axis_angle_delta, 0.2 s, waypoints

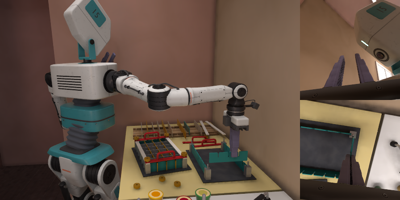R 74 -754 931, 0 0 -100, -84 -55 0, 2. L 233 -26 1330, -14 -65 74, -92 36 14, 30. Base. Camera -838 -883 1347, 85 48 -21, 48 -87 -3

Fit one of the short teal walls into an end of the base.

right position: 0.1 0.0 -0.4; rotation: 0.45 -0.57 0.69 0.7; gripper: 0.0
left position: 0.0 0.0 0.0
base: 0.0 0.0 0.0
